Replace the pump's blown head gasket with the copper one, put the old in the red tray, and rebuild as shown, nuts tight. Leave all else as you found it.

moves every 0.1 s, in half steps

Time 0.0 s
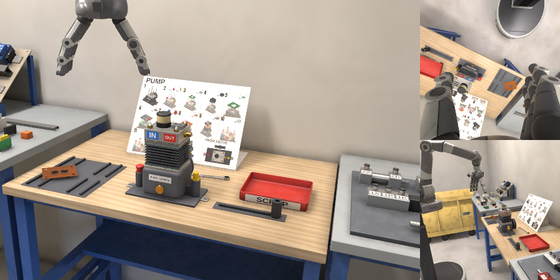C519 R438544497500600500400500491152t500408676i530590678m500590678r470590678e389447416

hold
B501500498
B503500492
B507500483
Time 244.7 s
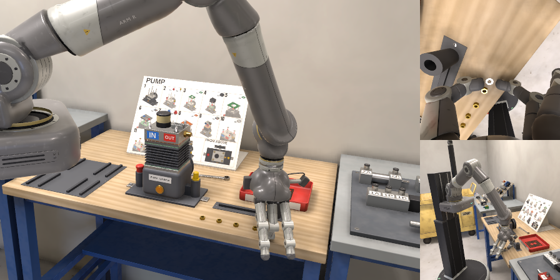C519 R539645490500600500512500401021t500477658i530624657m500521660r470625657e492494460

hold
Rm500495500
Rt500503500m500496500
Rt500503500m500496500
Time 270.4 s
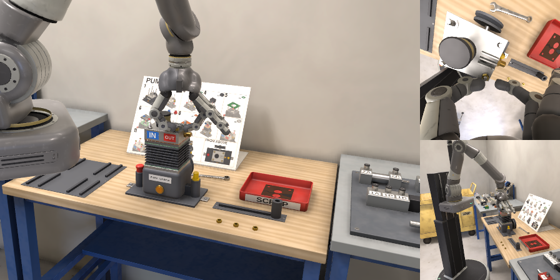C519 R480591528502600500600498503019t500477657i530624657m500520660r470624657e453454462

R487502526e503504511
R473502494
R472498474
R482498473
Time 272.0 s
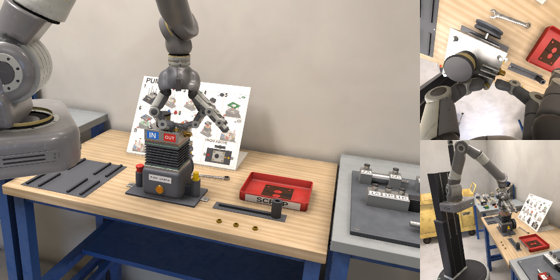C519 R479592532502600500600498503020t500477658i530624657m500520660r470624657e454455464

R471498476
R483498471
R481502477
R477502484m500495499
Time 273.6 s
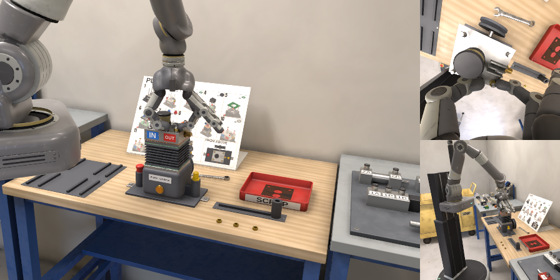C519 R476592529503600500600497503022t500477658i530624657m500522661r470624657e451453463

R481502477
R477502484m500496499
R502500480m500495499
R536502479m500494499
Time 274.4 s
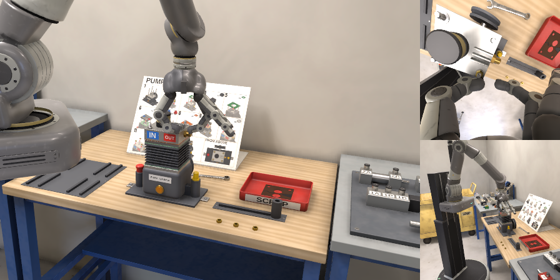C519 R483592525501600499600499503018t500478657i530624657m500519660r470624657e453454461

R478500536e505504515
R492502547e511510524
R494500533t500500501e501502514
R485502492t500502500e489492498
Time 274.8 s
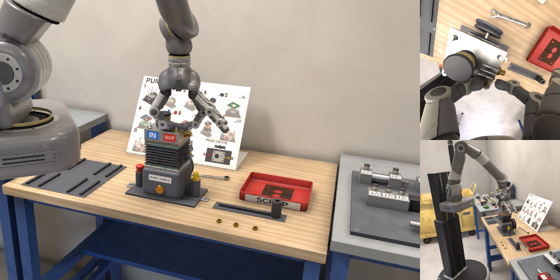C519 R480592532502600500600498503019t500477658i530624657m500520660r470624657e454455463

R485498481e487492494
Re494496497
hold
hold
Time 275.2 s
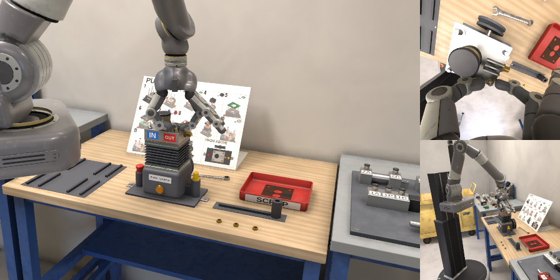C519 R478592530502600500600498503019t500478658i530624657m500520660r470624657e452454463

R492500503
R485500505
R487500494
R489500476
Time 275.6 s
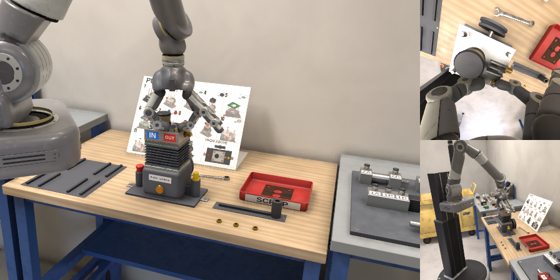C519 R476592530503600500600497503021t500478658i530624657m500522660r470624657e451453463

R479500475
R475502483m500496499
R503502481m500494498
R537502477m500492498
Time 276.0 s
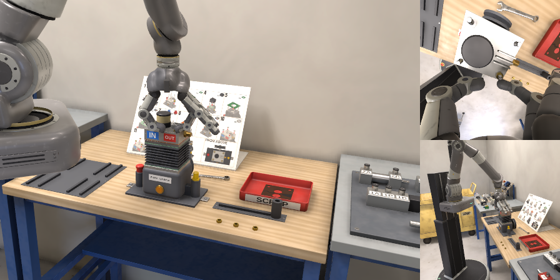C519 R474592525503600500600497503021t500478658i530624657m500522661r470624657e448451461

R556502495m500497499
R555500517m500500499
R515500525m500501500
R478500521e500502508
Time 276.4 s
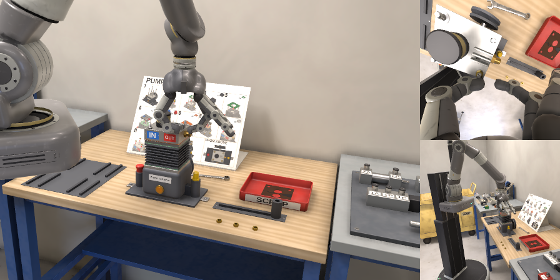C519 R483592525501600499600499503018t500478658i530624657m500519659r470624657e453454461

R479500538e505506515
R491500549e509510522
R486500536e499502516
R471504496t500501499
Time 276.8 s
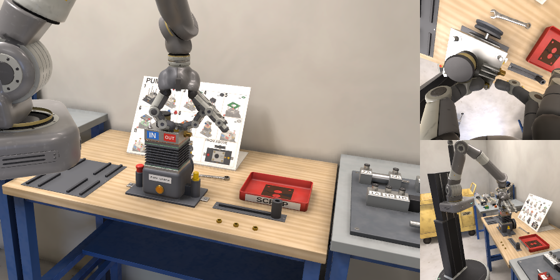C519 R479592532502600500600498503019t500477658i530624657m500520660r470624657e454455464

R473498473
R482498470
R479502478
R477502484
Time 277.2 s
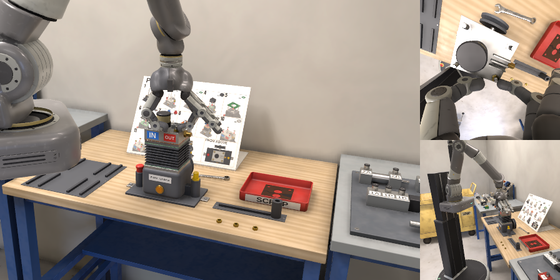C519 R475592527503600500600497503025t500478658i530624657m500525662r470624657e449452461

R500502479m500493498
R534502477m500492497
R558500496m500497499
R555500520m500501500
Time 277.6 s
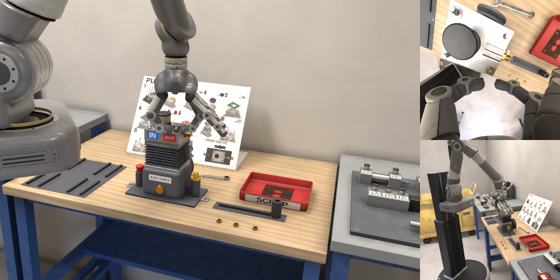C519 R481592524502600500600498503018t500477657i530624657m500519660r470624657e451453460

R515500525
R478500521
R479502535
R489500547t500498502e514510518
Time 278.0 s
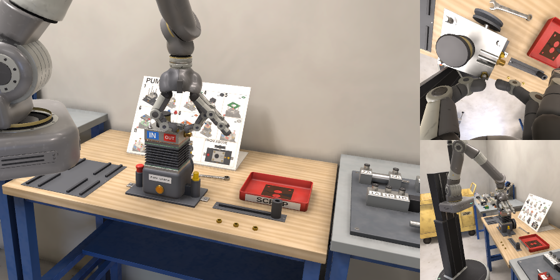C519 R481592526502600499600498503017t500480655i530624657m500520660r470624657e453454462

R489496539503500500500t500497503
R480494531503492503500t500496504
R477494528500456503500t500495504
R483492528501424501500t500493504
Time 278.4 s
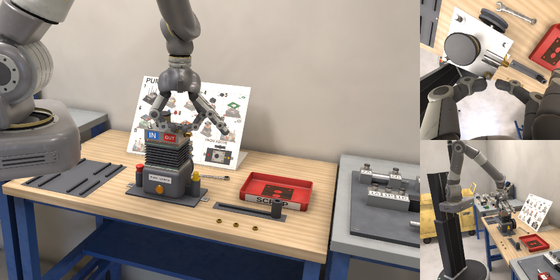C519 R479591527500600500598500518017t500480657i530624657m500520660r470624657e454455460

R494496519500444500500
R501500499t500499500
R500502500500498500500t500501499
R500502500m500501501
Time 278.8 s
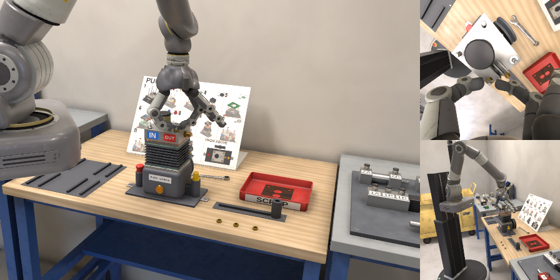C519 R478591530500600500591500542020t500477659i530624657m500519659r470624657e456456460

Rt500501499m500501502
hold
Rt500505499m500497501
Rt500505500m500495500
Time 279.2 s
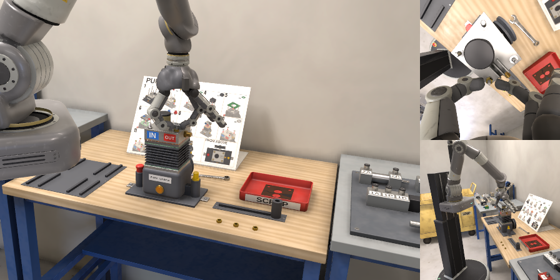C519 R479591530500600500591500542018t500478658i530624657m500519660r470624657e456456459

R499500501m500495500
Rt500504500m500495500
Rt500504500m500495500
Rm500495500
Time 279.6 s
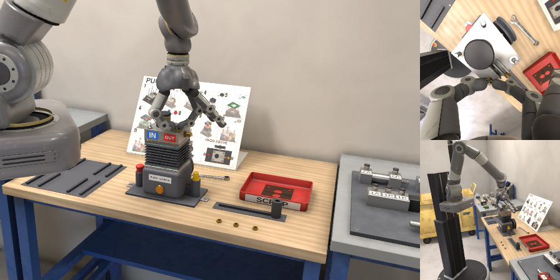C519 R478591530500600500591500542007t500483658i530624657m500513660r470624657e456456460

Rt500499500m500495500
Rt500506495i500498502m500489493r500497502
Rt500514491i500495505m500478485r500493506
R499502499t500520486i500493506m500471476r500492506
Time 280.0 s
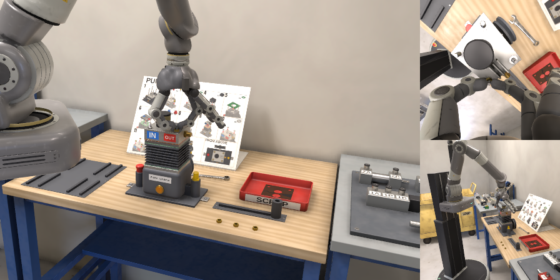C519 R479591530500600500591500542006t500483658i530621660m500512661r470620661e456456460

R499502499500502500500i500492506r500492506
R499500499500516500500t500521486i500492506m500469476r500492506
R499500499500530500500i500492506r500492505
R499500499500536500500i500492505r500492505
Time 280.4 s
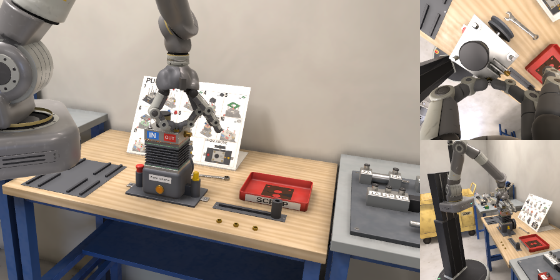C519 R478591530500600500596500527005t500484658i530611668m500512661r470609668e455455460

R499502499500536500500i500492505r500492505e496498504
R499502499500536500500i500493504r500492505
R499502499500538500500i500493504r500492505
R499502499500538500500i500494503r500492504
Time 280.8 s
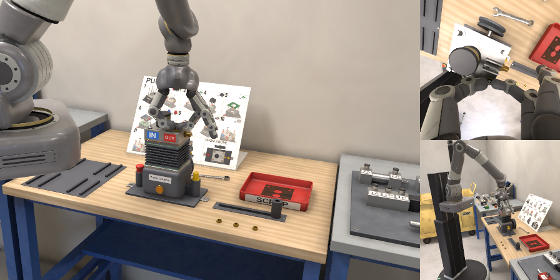C519 R479591530500600500600500499005t500484658i530602673m500512661r470600674e453454462

R499502499500538500500
R499502499500538500500i500496502
R499502499500534500500i500496502r500498501
R499502499500522500500
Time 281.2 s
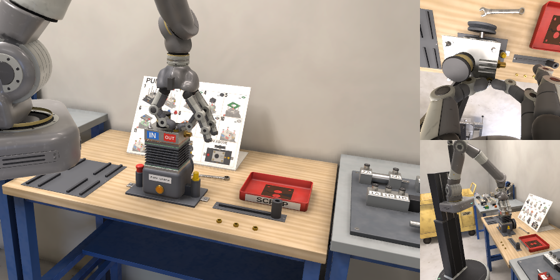C519 R479591529500600500596500474005t500484658i530597676m500512661r470595676e451453463

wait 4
R500500500500500500500
hold
hold
hold
Rt500513493i500499500m500479487
Rt500502499i500499500m500496498
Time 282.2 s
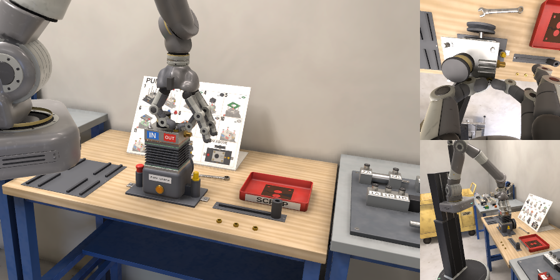C519 R479591529500600500596500473005t500484659i530596676m500512661r470595676e451453463

Rt500499500i500501500m500501500
Rt500497500i500501500m500503500
Rt500496500m500504500
Rt500494500i500505497m500506500r500505497
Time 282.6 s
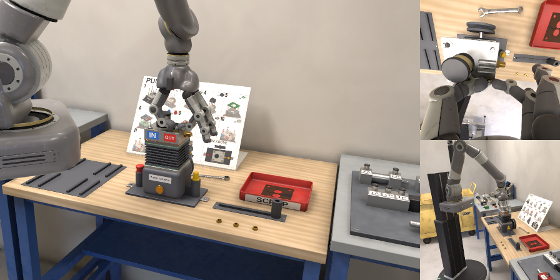C519 R479591529500600500596500472010t500482659i530596676m500514661r470595676e451453463

Rt500496499i500516491r500517491
Rt500498499i500520488m500502499r500520488
Ri500516489r500516490
Ri500511491r500514490
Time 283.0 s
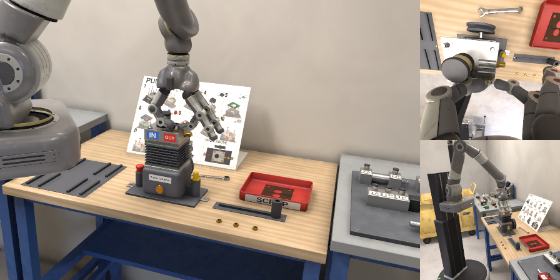C519 R479591529500600500596500472016t500478658i530615665m500518660r470614666e451453463

R500500500500486500500i500508493r500510492
R499500499500450500500i500506495
R499500499499420501500t500501500i500504497r500503497
R499502499499410501500
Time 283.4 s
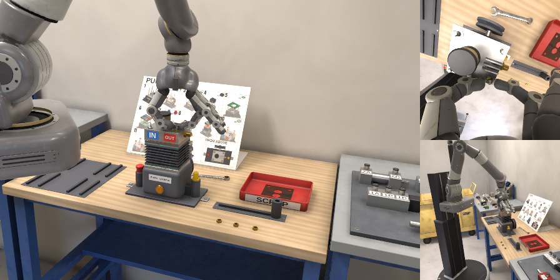C519 R478591529500600500600500507016t500478658i530624657m500518660r470623658e453454462

R500500500500424500500r500501499e523510483
R500500500500460500500
R500500500
R500500503500500500500
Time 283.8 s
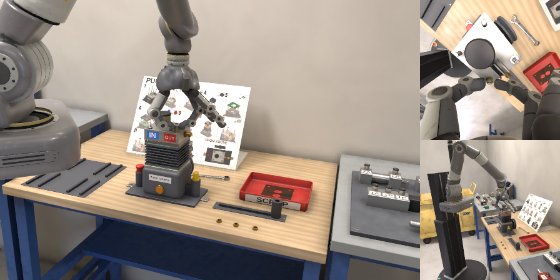C519 R478591529500600500591500542016t500479657i530625657m500518660r470624657e456456460

hold
R500500500
hold
Rt500505500m500495500
hold
Rm500495500
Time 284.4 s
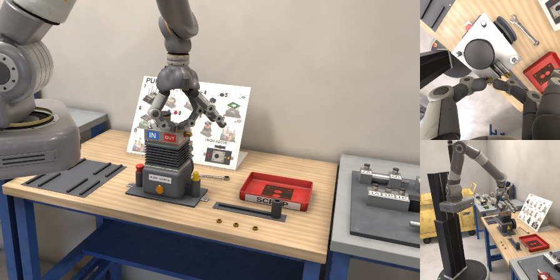C519 R478591530500600500591500542009t500482657i530625657m500514660r470624657e456456460

Rt500504500m500495500
Rt500501499m500497498
Rt500508495i500497502m500485491r500495504
Rt500515490i500494506m500475482r500493506
Rt500518487i500493506m500470477r500492506
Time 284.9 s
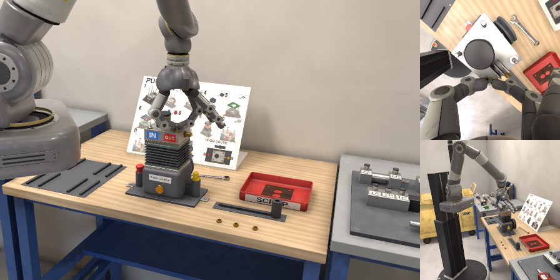C519 R478591530500600500591500542007t500483658i530621660m500513660r470621660e456456460

R500500500500506500500i500492506r500492506
R500500500500518500500t500520487i500492506m500469477r500492506
R500500500500528500500i500492506r500492505
R500500500500532500500i500492505r500492505
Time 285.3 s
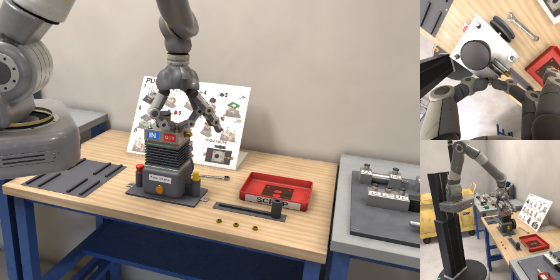C519 R478591530500600500595500530007t500483658i530612667m500514660r470611667e455455461

R500500500500532500500i500492505m500468477r500492505
R500500500500532500500i500494504r500492505
R500500500500532500500i500493504r500492504
R499502499499532499500i500496502r500492504
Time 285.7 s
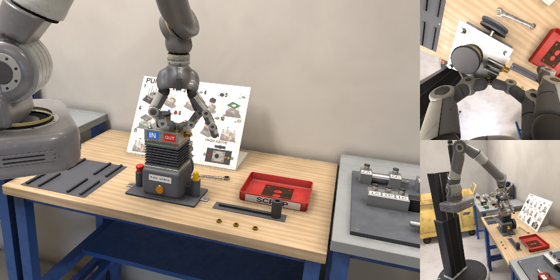C519 R479591530499600500600501506007t500483658i530603673m500513661r470601673e453454462

R499502499499528499500
R499500499500514500500i500498501m500469477r500496502
hold
hold
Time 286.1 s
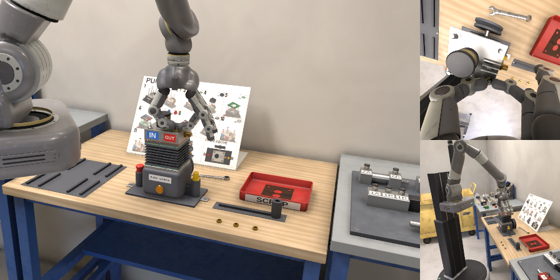C519 R479591530500600500600500494006t500484658i530599675m500513660r470595676e452454463

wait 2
Rt500512492i500499500m500480487
Rt500502499i500500499m500496498
Rt500499500i500501500m500501500
Rt500497500i500501500m500503500
Rt500496500m500504500
Rt500493500i500504498m500507500r500506497
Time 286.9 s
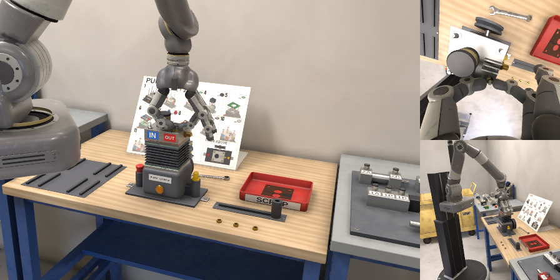C519 R478591529500600500600500494012t500481658i530599675m500516661r470595676e452454463

Ri500514491m500506500r500516491
Rt500497500i500515491r500520488
Ri500514490r500519487
Ri500512491r500514490
